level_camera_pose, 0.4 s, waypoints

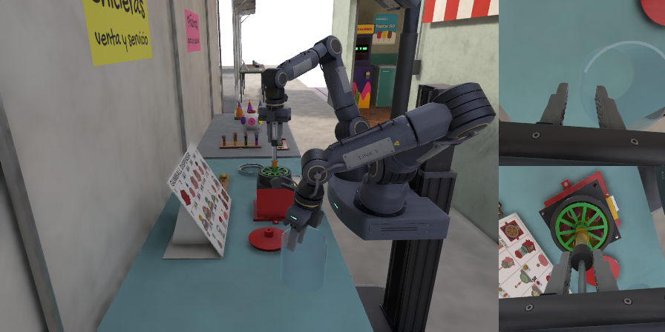R 88 342 1223, 0 100 0, 92 -1 -39, 25. L 110 488 758, -17 98 13, 58 -1 82, 33. Base. Camera 641, -1 34 94, 100 2 0
R522585556500600500592499461025 L528622439483598513558499582033 B500500500

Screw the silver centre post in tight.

R522585556501600500590500457037
